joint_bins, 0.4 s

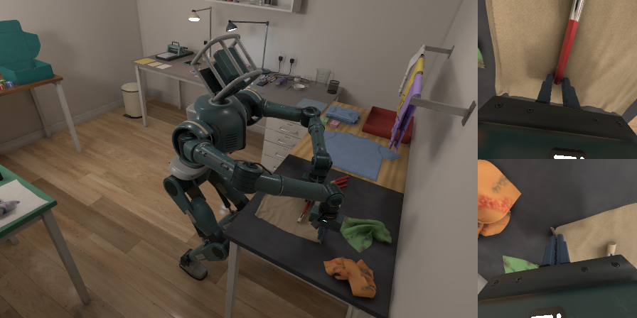R joints 98 21 -113 62 -74 73 127, 599 -157 782, 4 3 -100, -100 0 -4, 2. L joints 93 13 -101 79 95 -80 -25, 498 20 776, 0 1 -100, -100 1 0, 20. Torso joints 248. Base. Camera 635 -940 1592, -38 73 -57, 86 50 6

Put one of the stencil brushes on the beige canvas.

128 128 128 128 128 128 128 0 134 131 133 131 132 121 126 52 128 128 128 128
